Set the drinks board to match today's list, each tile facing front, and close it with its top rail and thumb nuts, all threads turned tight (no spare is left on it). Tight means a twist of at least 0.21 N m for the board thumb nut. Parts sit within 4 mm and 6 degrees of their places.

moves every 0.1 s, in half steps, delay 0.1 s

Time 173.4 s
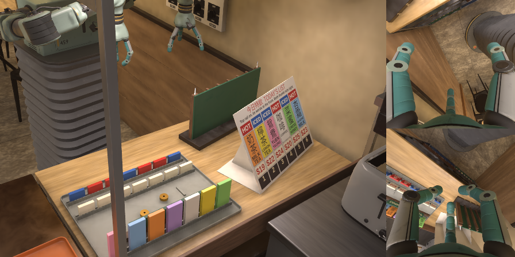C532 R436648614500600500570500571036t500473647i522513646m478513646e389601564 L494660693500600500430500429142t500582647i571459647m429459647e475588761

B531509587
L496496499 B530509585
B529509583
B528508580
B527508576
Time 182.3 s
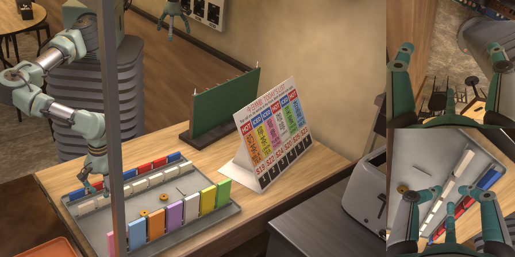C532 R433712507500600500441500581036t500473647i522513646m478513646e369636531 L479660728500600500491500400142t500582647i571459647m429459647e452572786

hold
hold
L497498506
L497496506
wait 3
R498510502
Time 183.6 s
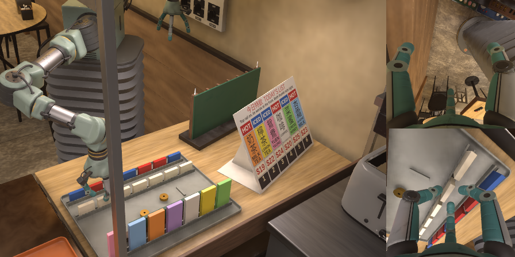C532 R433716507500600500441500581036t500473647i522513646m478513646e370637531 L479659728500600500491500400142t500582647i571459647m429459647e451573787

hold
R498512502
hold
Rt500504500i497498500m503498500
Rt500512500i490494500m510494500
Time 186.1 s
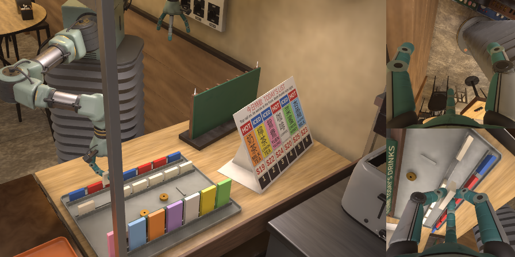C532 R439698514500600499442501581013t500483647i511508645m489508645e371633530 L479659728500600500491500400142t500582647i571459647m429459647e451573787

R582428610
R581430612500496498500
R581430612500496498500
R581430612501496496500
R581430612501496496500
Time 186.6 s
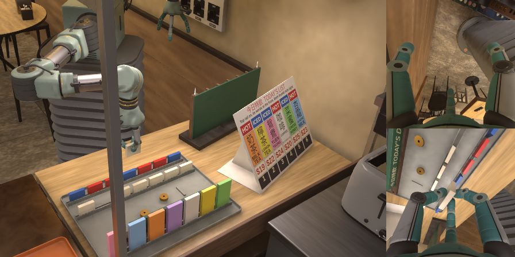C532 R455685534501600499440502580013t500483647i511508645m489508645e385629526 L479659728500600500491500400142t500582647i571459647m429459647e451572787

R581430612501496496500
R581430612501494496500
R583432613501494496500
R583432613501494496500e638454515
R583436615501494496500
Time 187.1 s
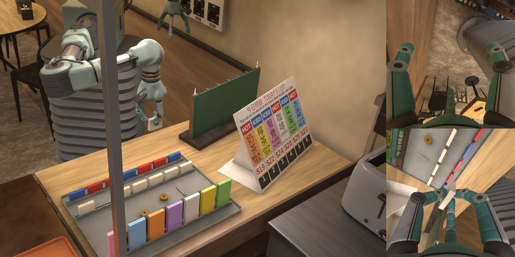C532 R472672555504600499438503578013t500483647i511508645m489508645e408624524 L479659728500600500491500400142t500582647i571459647m429459647e451572787

R583438615
R585446615501494496500
R586454617501494496500
R588462620501494496500
R590470622501496496500
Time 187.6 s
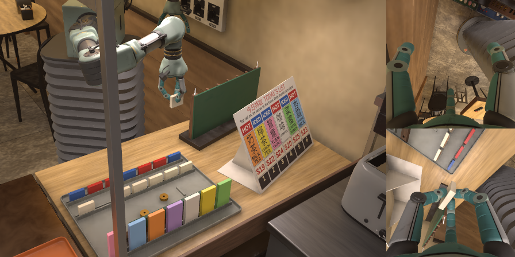C532 R489661576506600499435505576013t500483647i511508645m489508645e435615530 L479659728500600500491500400142t500582647i571459647m429459647e451572787

R590478622501496496500
R589486624501494494500
R589494624
R591500624501494494500
R592506622
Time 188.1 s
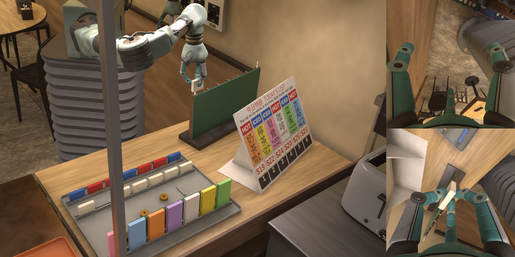C532 R507658599508600499432506573013t500483647i511508645m489508645e460610544 L479659729500600500491500400142t500582647i571459647m429459647e451572787

R592508622499496496500
R590510622499496496500
R590510622499496496500
R590508620501496496500
R590508620501496496500 L496498499
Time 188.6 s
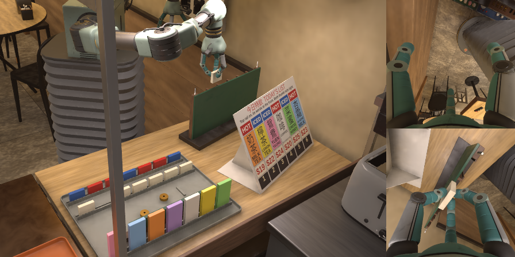C532 R526659622510599499430508571013t500483647i511508645m489508645e480610566 L479660729500600500491500400142t500582647i571459647m429459647e451572787

R590510620
R588510620501498496500
R587510615
R580508606
R565506587
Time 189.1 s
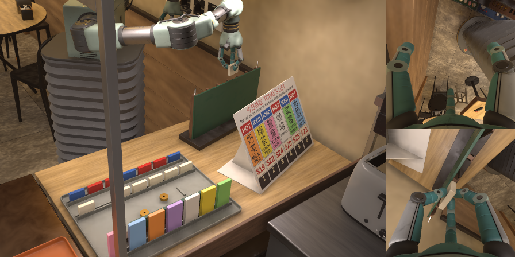C532 R544662645511599499429509570013t500483647i511508645m489508645e491610592 L479660729500600500491500400142t500582647i571459647m429459647e451572787

R549506566
R530502538
hold
R503498505
hold
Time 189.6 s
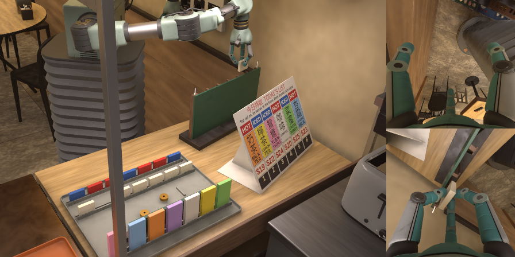C532 R554663658512599499429509570013t500483647i511508645m489508645e495611611 L479660729500600500491500400142t500582647i571459647m429459647e451572787

hold
hold
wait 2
R495498495
hold
R495498493
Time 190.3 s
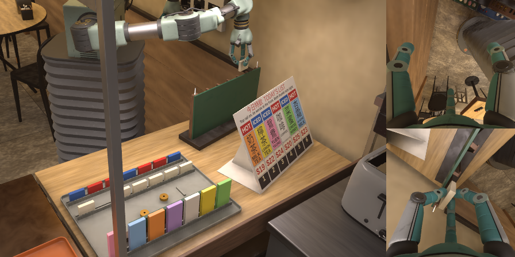C532 R554663658512599499429509570013t500483647i511508645m489508645e495611611 L479660729500600500491500400142t500582647i571459647m429459647e451572787

hold
hold
hold
R492500497497500495500
R489506494496500491500
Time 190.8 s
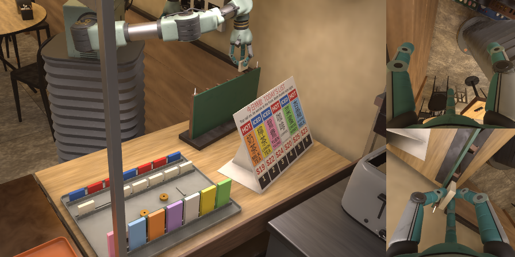C532 R554663658512599499429509570013t500483647i511508645m489508645e495611611 L479660729500600500491500400142t500582647i571459647m429459647e451572787

R489516494
R491524494499502494500
R493522495
R493514493
R494506491
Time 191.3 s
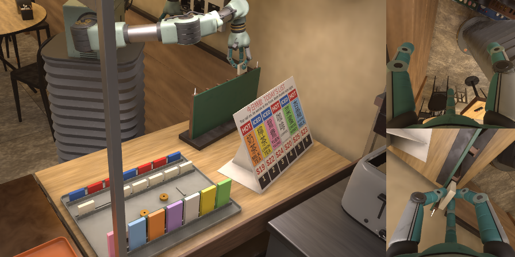C532 R553667657516599497430513570013t500483647i511508645m489508645e495613608 L479660729500600500491500400142t500582647i571459647m429459647e451572787

R494502489
R497504491498500502500
R501510496495500503500
R502520498494500509500
R504528503494500511500
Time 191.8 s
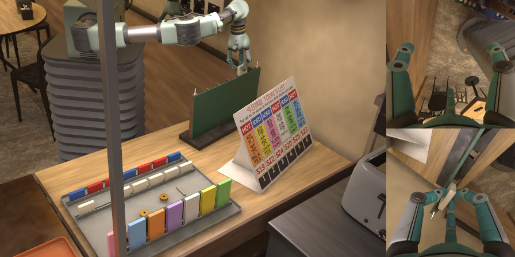C532 R553668656516599496430514570012t500483647i510508645m489508645e495614607 L479660729500600500491500400142t500582647i571459647m429459647e451572787

R504524501
R500516500497500506500
R498504498
hold
hold
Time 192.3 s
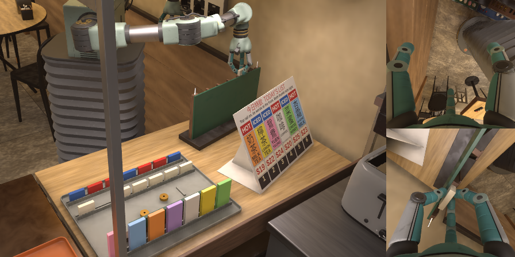C532 R554672656511599494430512570012t500483647i510508645m489508645e495616612 L479660729500600500491500400142t500582647i571459647m429459647e451572787

hold
Rt500504498i499498499m501498499
Rt500501500i500499500m500499500
Rt500499500i501500500m499500500
Rt500498500i502501500m498501500
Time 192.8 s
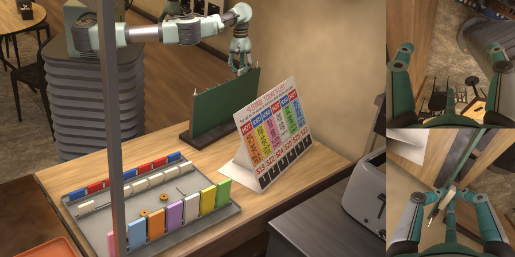C532 R554672656510599494430512570013t500483647i510508645m489508645e495616612 L479660729500600500491500400142t500582647i571459647m429459647e451572787

Rt500497500i503502500m497502500
Rt500496499i504502500m496502500
Rt500497500m496502500
Ri504501501m496501501
R496494497t500499500i504501501m496501501
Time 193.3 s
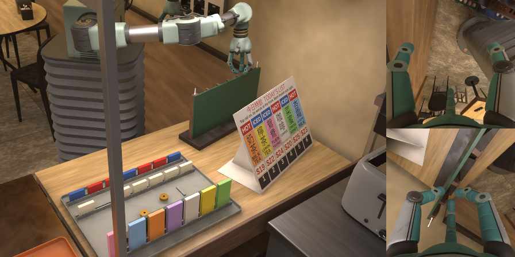C532 R554672656510599494430512570021t500478647i514510645m486510645e495616612 L479660729500600500491500400142t500582647i571459647m429459647e451572787

R497474495i504501501m496501501
R496452489t500499500i504501501
R491454458t500499500
R486474420t500499500i503501501m498501501
R480506387500502502500t500499500m498501500
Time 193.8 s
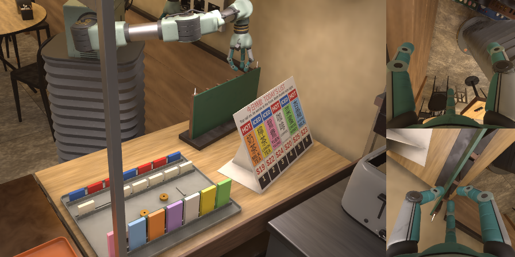C532 R554667654511599494430512570029t500477647i519511646m481511646e495612611 L479660729500600500491500400142t500582647i571459647m429459647e451572787

R477530368502504502500t500498500i502501500m498501500
R472546361
R468552360503506505500m498501500
R460554363503506505500t500499500
R453554365503508505500t500499500i501501500
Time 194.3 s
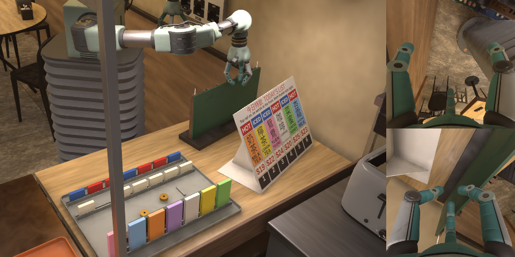C532 R549673629509599494431510572033t500475647i521512647m479513647e491615588 L479660729500600500491500400142t500582647i571459647m429459647e451572787

R447556368503506505500
R440556371503508505500i501501500
R433558374503508507500
R429556377503508507500
R422558382503508507500
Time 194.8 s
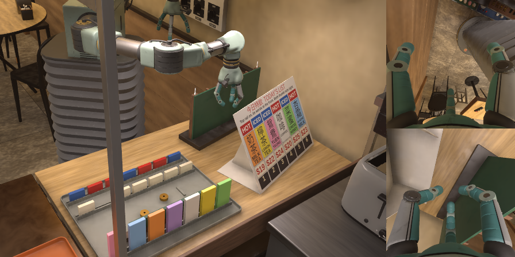C532 R539685605506600496435507575035t500474647i522513647m478513647e481622565 L479660729500600500491500400142t500582647i571459647m429459647e451573787

R417556385503508505500
R412556389503508505500
R410554390503508505500
R408556392503508505500
R410556392503506505500
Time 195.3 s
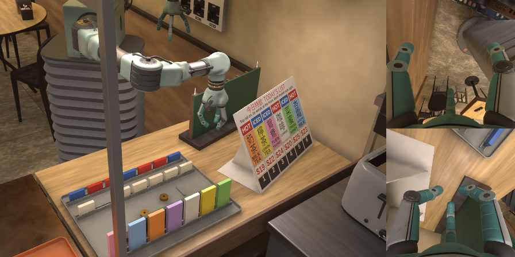C532 R523696583503600498438503579036t500474647i522513647m478513647e465628547 L479660729500600500491500400142t500582647i571459647m429459647e451573787

R410556392501506504500
R410554392501504504500
R413552397
R420548404
R433540423
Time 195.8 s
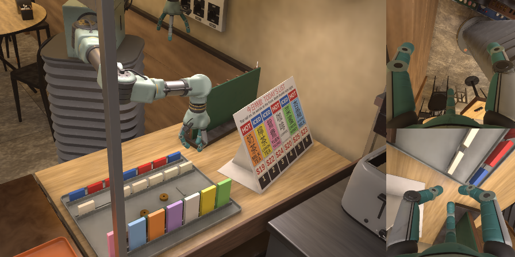C532 R506707563500600500441500581036t500474647i522513647m478513647e446633534 L479660728500600500491500400142t500582647i571459647m429459647e451573787

R448532442
R466520463
hold
hold
hold
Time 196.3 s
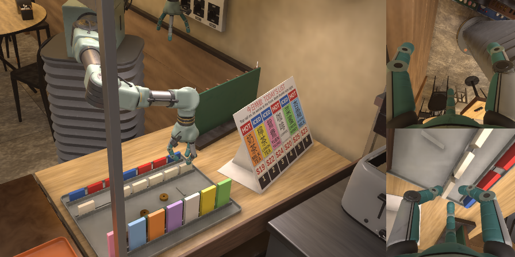C532 R498712554500600500441500581036t500474647i522513647m478513647e435635529 L479659728500600500491500400142t500582647i571459647m429459647e451572787

hold
hold
hold
hold
R499496504
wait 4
R500508502
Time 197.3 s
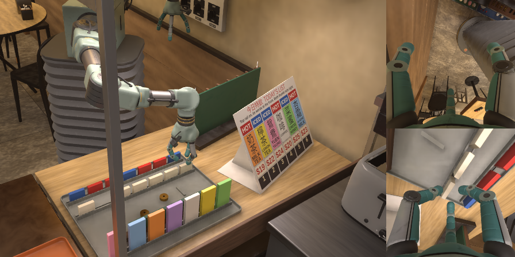C532 R498712554500600500441500581036t500474647i522513647m478513647e435635529 L479660728500600500491500400142t500582647i571459647m429459647e451572787

R499522504
R499532504
R497536504502500498500
R497536504
R497532504
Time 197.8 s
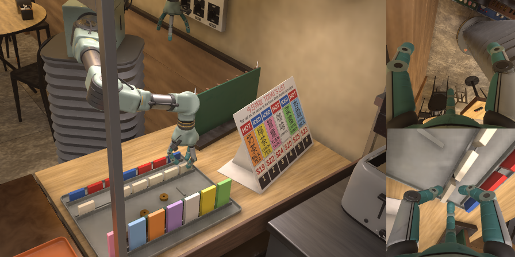C532 R498717554500600500441500581036t500474647i522513647m478513647e435636530 L479660728500600500491500400142t500582647i571459647m429459647e451572787

R498522502
hold
hold
Rt500505500i496498500m504498500
Rt500513500i490494500m510494500
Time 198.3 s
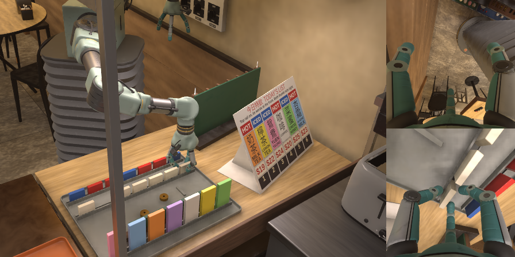C532 R498721554500600501441500581035t500474647i522513647m478513647e436638530 L479660728500600500491500400142t500582647i571459647m429459647e451572787

Ri490494500m510494500
Rt500503499i496498499m504498499
Rt500505497i493496496m507496496
Ri495496497m505496497
Rt500507498m505496498
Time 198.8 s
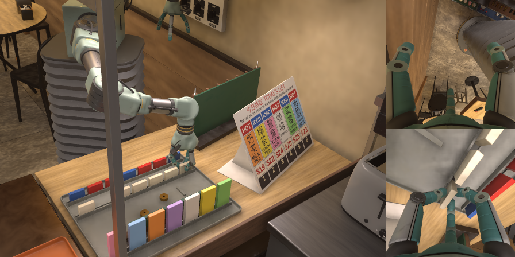C532 R498721554500600501441500581015t500484646i513509645m487509645e436638530 L479660728500600500491500400142t500582647i571459647m429459647e451572787

Ri498496499m502496499
hold
hold
R500472502
R501446504
R511414518i499495499m501495499
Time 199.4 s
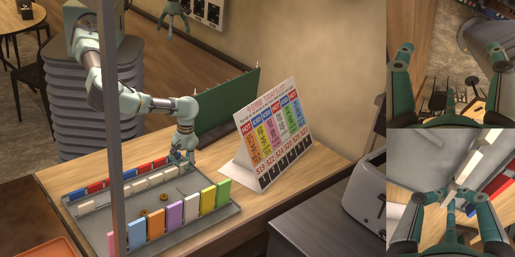C532 R498720554500600501441500581013t500484647i512508645m488508645e436638530 L479660728500600500491500400142t500582647i571459647m429459647e451572787

R524398537
R543394563500498500500
R560400582498496498500t500506497i496497498m504497498
R572404598498494498500
R577406603499494496500
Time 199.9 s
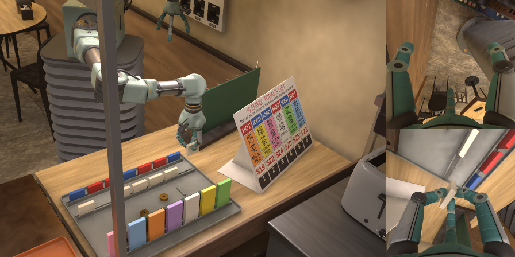C532 R505702563501600500440500580013t500484647i512508646m489508646e441633531 L479659728500600500491500400142t500582647i571459647m429459647e451572787

R578406606499494496500
R576408605499492494500
R576408605499492494500
R574408607499492494500i498496498m502495498
R574410609499492494500
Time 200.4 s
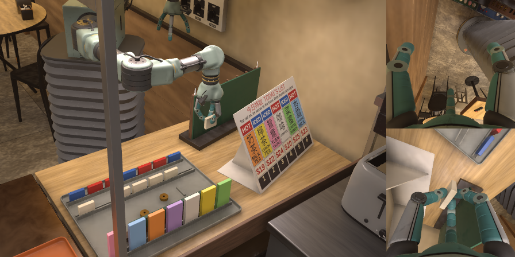C532 R521685583504600500436503577012t500484647i511508645m490508645e458626541 L479660728500600500491500400142t500582647i571459647m429459647e451572787

R573414613499490494500
R568422620499490494500i498497499m502497499
R560430627497492493500
R551438635499492492500
R543448642499492492500
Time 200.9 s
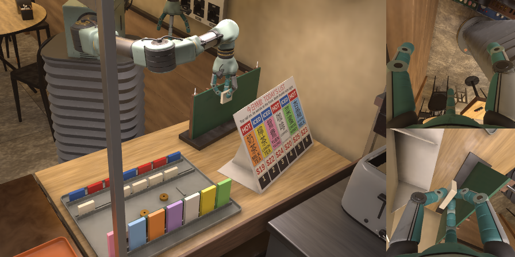C532 R535670605508600499432506573012t500484647i510508645m490508645e475617558 L479660729500600500491500400142t500582647i571459647m429459647e451572787

R534458646
R528468649499494494500
R518478648
R511486638
R505494617
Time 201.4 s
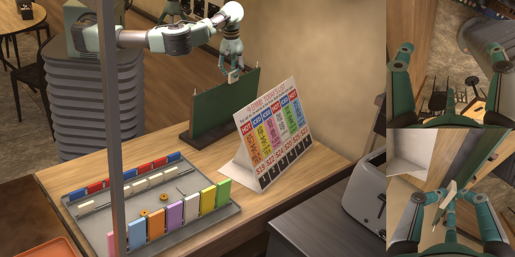C532 R542663633512599499430509570012t500484647i510508645m490508645e487612579 L479660729500600500491500400142t500582647i571459647m429459647e451572787

R502498588
R500498555
hold
hold
hold
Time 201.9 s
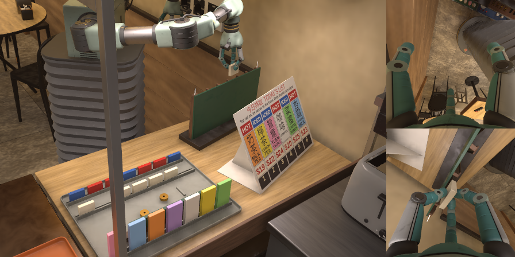C532 R544663647512599499430509570012t500484647i510508645m490508645e492611593 L479660729500600500491500400142t500582647i571459647m429459647e451572787

hold
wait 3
R495498495
hold
hold
R497498495
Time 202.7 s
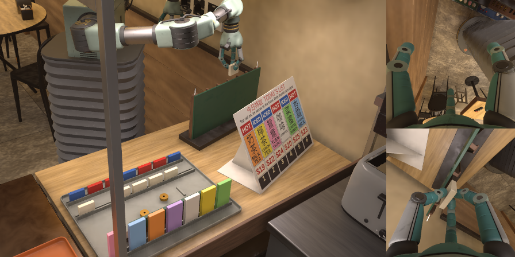C532 R543663647512599499430509570012t500484647i510508645m490508645e492611593 L479660729500600500491500400142t500582647i571459647m429459647e451572787

hold
hold
R495512495500500498500
R493524495503498496500
R491526492
R492518490
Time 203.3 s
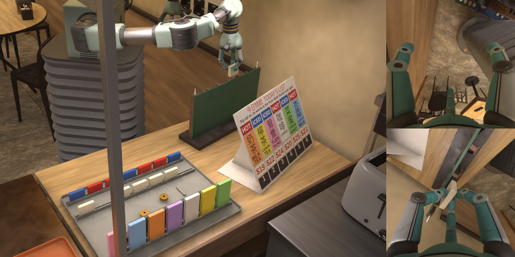C532 R543665647513599499430510570012t500484647i510508645m490508645e492613592 L479660729500600500491500400142t500582647i571459647m429459647e451572787

R494508489
R496504489
R497506493498500502500
R501510496495500503500
R502522498494502509500
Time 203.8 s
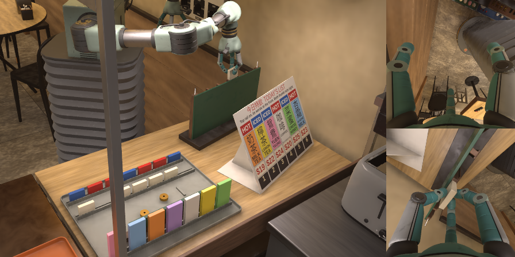C532 R543667645514599500429510570012t500484647i510508645m490508645e491615589 L479660729500600500491500400142t500582647i571459647m429459647e451572787

R506528501494502511500i499495499m502497498
R504524501
R500514500497500506500
Ri498497498
hold
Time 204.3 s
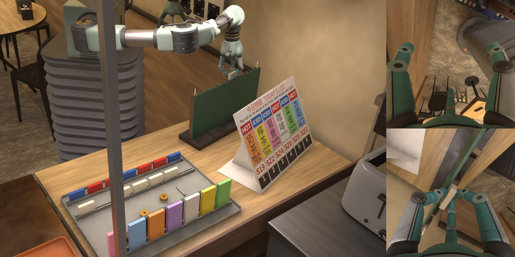C532 R544672646508600497429508570011t500484647i510508645m491508645e493616594 L479660729500600500491500400142t500582647i571459647m429459647e451572787

hold
hold
hold
Rt500503499i501498500m499498500
Rt500498499i505501501m494501501
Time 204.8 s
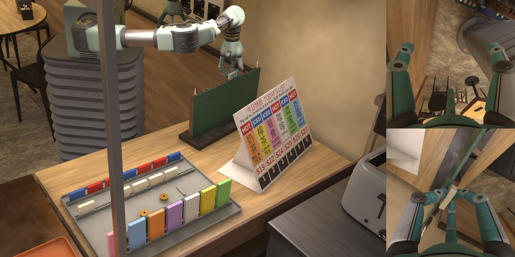C532 R544672645508600496429508570011t500484647i510508645m491508645e493616594 L479660729500600500491500400142t500582647i571459647m429459647e451572787

Rt500494500i508503502m491503502
Ri509503502m491503502
Rt500496500
Ri503501500
Rm499500500
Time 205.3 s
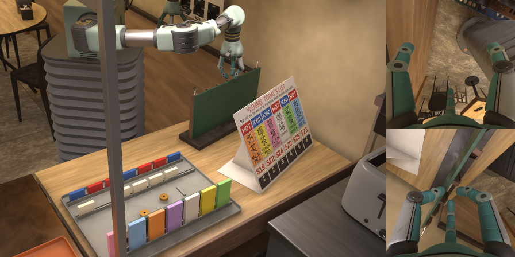C532 R544672645508600496429508570027t500478647i518511647m482511647e493616594 L479660729500600500491500400142t500582647i571459647m429459647e451572787

R498494498
R496472497
R494448491m499500500
R479438462
R461442426t500499500i501500500
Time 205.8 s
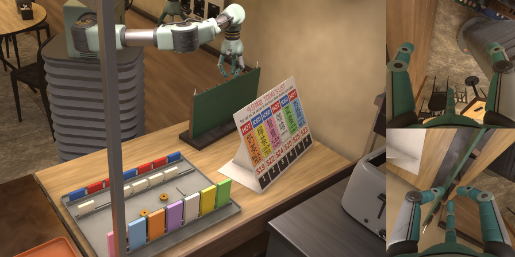C532 R544671645508600496429508570028t500478646i519511646m481511647e493614594 L479660729500600500491500400142t500582647i571459647m429459647e451572787

R444460392
R434478372m499501500
R430490361500502502500
R428496359t500499500i501501500
R428498361499504504500
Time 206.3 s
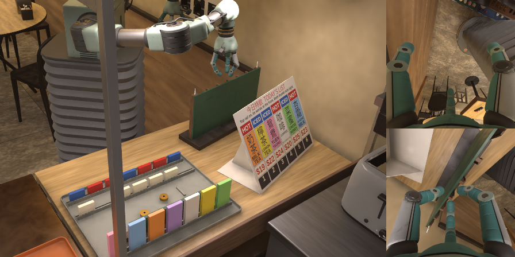C532 R534662627508600496429508570030t500477646i520511646m480512647e485610575 L479660729500600500491500400142t500582647i571459647m429459647e451572787

R427500363499504504500t500499500i501501500m499501500
R425502364499504504500t500499500
R421508366499504506500t500499500i501501500
R416514367499504506500
R414518371499506506500t500499500m499500500
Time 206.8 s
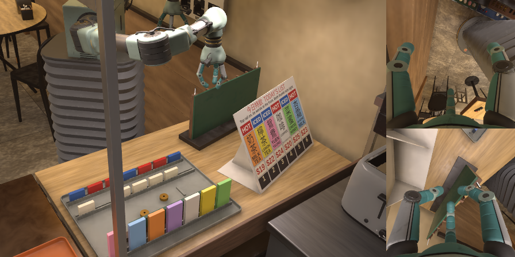C532 R521663601506600496431507572033t500475646i521512646m479513647e469610552 L479660729500600500491500400142t500582647i571459647m429459647e451573787

R411524374i501500500
R408528378499506504500t500499500i501500500
R403536383499506504500
R400540388499506506500
R397546394499506506500
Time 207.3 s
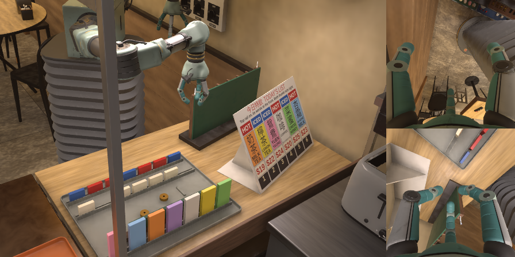C532 R504668577503600496433505574035t500474646i522513647m478513647e447615535 L479660728500600500491500400142t500582647i571459647m429459647e451573787

R397550396499506506500
R394552399499506506500
R396554400
R394554401499504504500
R394554401499506504500
